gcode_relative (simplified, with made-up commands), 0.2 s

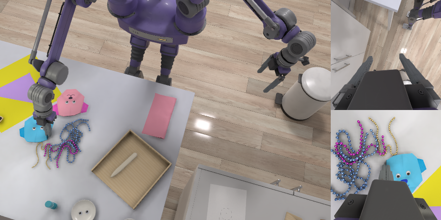R 662 -269 768, 35 -3 -94, 5 -100 5, 0. L 259 550 982, 8 -19 -98, -91 -40 0, 80. Camera 951 288 2009, -40 -7 -91, -27 96 4

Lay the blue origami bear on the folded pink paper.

T1 G91 G1 X0.0 Y0.5 Z1.0 A-0.5 B0.0 C0.0 S0.0
